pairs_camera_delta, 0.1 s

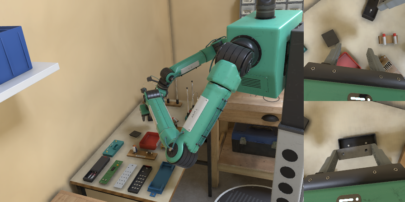R 14 24 1744, -38 84 38, -8 -44 89, 80. L -10 89 1545, -6 51 86, 96 -21 20, 62. Base. Camera 887, -11 -89 -45

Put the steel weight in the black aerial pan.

R: position x=+3 y=+17 z=+10 rotation rx=+0.1 ry=-0.1 rz=+0.0 grip=-10 | L: position x=+0 y=+0 z=+0 rotation rx=+0.0 ry=+0.0 rz=+0.1 | base forward=+0 left=+0 turn_left=+0.0
